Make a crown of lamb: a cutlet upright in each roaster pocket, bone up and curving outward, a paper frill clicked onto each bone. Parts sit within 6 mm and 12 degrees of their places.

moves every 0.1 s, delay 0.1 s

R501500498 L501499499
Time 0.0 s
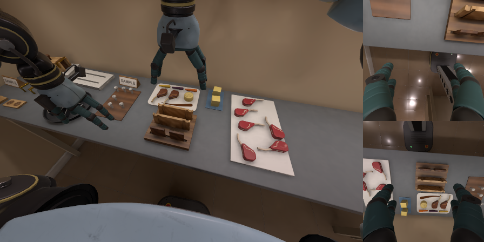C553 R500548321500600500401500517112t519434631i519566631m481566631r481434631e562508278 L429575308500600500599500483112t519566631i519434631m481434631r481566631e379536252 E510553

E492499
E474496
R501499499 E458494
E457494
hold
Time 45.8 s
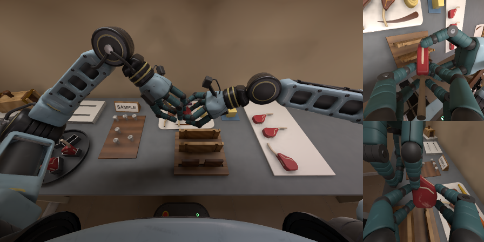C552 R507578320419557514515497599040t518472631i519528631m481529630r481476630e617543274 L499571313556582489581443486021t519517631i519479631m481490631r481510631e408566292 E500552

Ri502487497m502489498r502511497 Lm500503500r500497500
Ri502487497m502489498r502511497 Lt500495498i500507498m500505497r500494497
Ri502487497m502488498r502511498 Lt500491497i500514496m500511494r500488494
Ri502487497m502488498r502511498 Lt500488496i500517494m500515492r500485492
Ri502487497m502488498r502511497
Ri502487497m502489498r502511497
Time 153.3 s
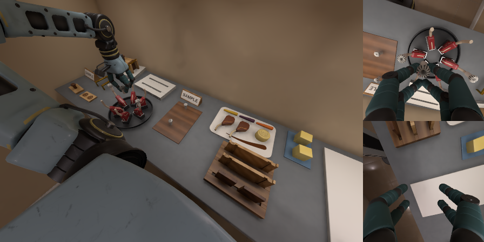C552 R613578246500600500575500566059t519462631i519538631m481537631r481463631e613541171 L434584364501600501405501530010t519513631i519487631m481492631r481504631e410511293 E541552

L428500496499490501500
L447502498500492502500
L467506500
L483509502
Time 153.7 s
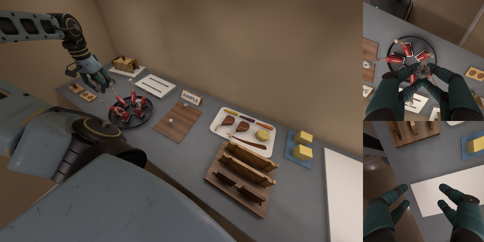C552 R613578246500600500575500566059t519462631i519538631m481537631r481463631e614541171 L410584363502600500402502518010t519513631i519487631m481492631r481504631e406514288 E541552

L493510502
L498507501
L499504500
hold
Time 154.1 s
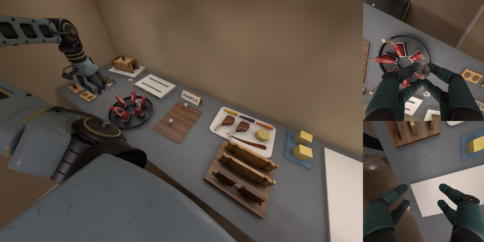C552 R613578246500600500575500566059t519462631i519538631m481537631r481463631e613541171 L406587364500600500401500517010t519513631i519487631m481492631r481504631e405515289 E541552

hold
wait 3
L501499498
hold
hold
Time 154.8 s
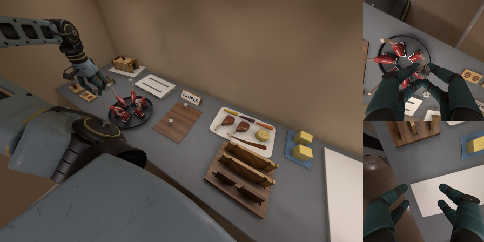C552 R613578246500600500575500566059t519462631i519538631m481537631r481463631e613541171 L406588364500600500401500517010t519513631i519487631m481492631r481504631e405515289 E541552

hold
hold
L500505497
L500510495
L500514495
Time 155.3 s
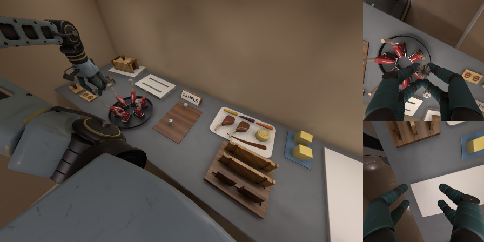C552 R613578246500600500575500566059t519462631i519538631m481537631r481463631e613541171 L406589364500600500401500517010t519513631i519487631m481492631r481504631e405515289 E541552

L500514497
L500512498
L500510499
L499507499
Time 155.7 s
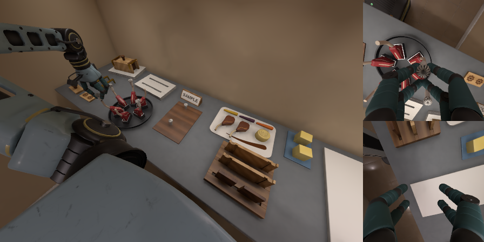C552 R613578246500600500575500566059t519462631i519538631m481537631r481463631e613541171 L406593363500600500401500516010t519513631i519487631m481492631r481504631e405516290 E541552

L499505499
L499504498
L500504498
hold
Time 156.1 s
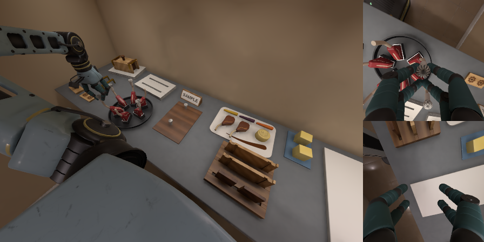C552 R613578246500600500575500566059t519462631i519538631m481537631r481463631e613541171 L406596363500600500401500517010t519513631i519487631m481492631r481504631e405516290 E541552

hold
hold
hold
L500503499t500491496i500512495m500513494r500486493
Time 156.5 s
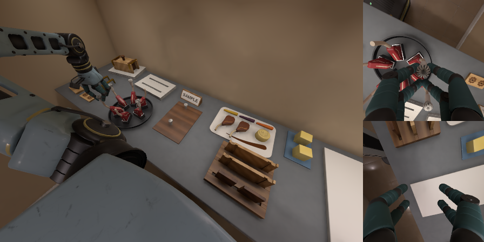C552 R613578246500600500575500566059t519462631i519538631m481537631r481463631e613541171 L406596363500600500401500517010t519513631i519487631m481492631r481504631e405516290 E541552

L500506499i500513495m500514494r500485493
L500509499
L499509499
L499509499
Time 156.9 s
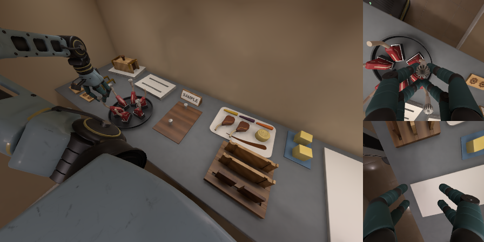C552 R613578246500600500575500566059t519462631i519538631m481537631r481463631e613541171 L406598363500600500401500517009t519512630i519487631m481492631r481503631e405517291 E541552

L500508498
hold
L500503499
L500499500
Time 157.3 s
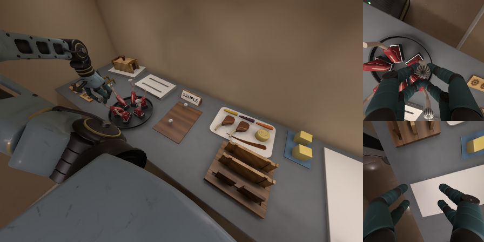C552 R613578246500600500575500566059t519462631i519538631m481537631r481463631e613541172 L406600363500600500401500517009t519512630i519487631m481492631r481503631e404517292 E541552

L500496500
L500492500
L500489499
L500490498
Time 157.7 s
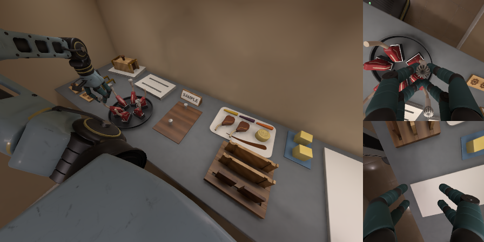C552 R613578246500600500575500566059t519462631i519538631m481537631r481463631e613541171 L406599363500600500401500517009t519512630i519487631m481492631r481503631e405517291 E541552

L500493498
hold
hold
L499499499
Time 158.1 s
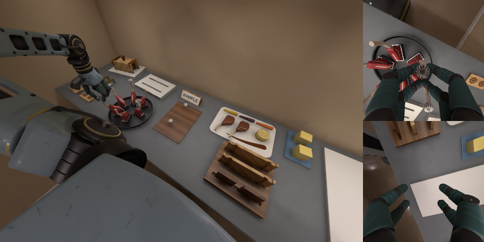C552 R613578246500600500575500566059t519462631i519538631m481537631r481463631e613541171 L406597363500600500401500517009t519512630i519487631m481492631r481503631e405516291 E541552

hold
hold
L500504499
L500509499
L500509499t500492497i500514494m500514493r500486492
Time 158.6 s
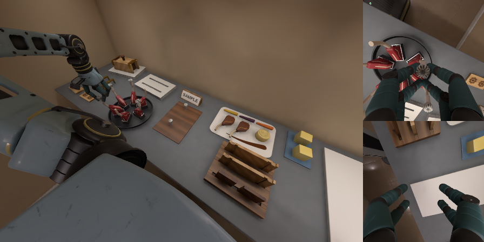C552 R613578246500600500575500566059t519462631i519538631m481537631r481463631e613541171 L406597363500600500401500517009t519512630i519487631m481492631r481503631e405516291 E541552

hold
hold
L500500498
hold
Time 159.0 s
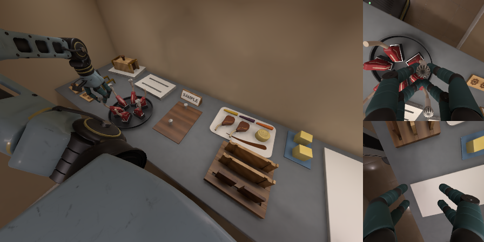C552 R613578246500600500575500566059t519462631i519538631m481537631r481463631e613541171 L406599363500600500401500517009t519512630i519487631m481492631r481503631e405517291 E541552

hold
Lt500496499i500507498m500507497r500493497
Lt500499500i500499500m500499500r500499500
Lt500502500i500498500m500498500r500502500
Lt500504500i500496500m500496500r500504500
Lt500511500i500490500m500488500r500516500
Lt500519500i500484500m500482500r500524500
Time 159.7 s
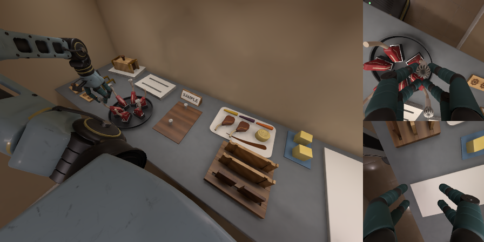C552 R613578246500600500575500566059t519462631i519538631m481537631r481463631e613541171 L406600363500600500401500517016t519516630i519484631m481488631r481506631e405517291 E541552

Lt500513501i500488500m500484500
Lt500505500r500513499
Li500498500
Lt500499500
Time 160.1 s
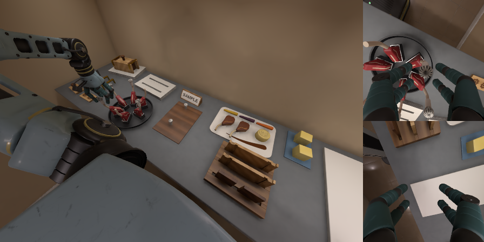C552 R613578246500600500575500566059t519462631i519538631m481537631r481463631e613541171 L406600363500600500401500517043t519530631i519471631m481471631r481528631e405517291 E541552

L499495499
L499486499e499500496
L500475499
L502465498
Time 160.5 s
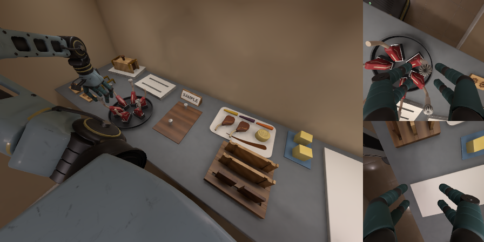C552 R613578246500600500575500566059t519462631i519538631m481537631r481463631e613541171 L406597363500600500401500517043t519530631i519470631m481470631r481529631e405517291 E541552

L511465497
L526475495
L546488492
L566496490e504495503
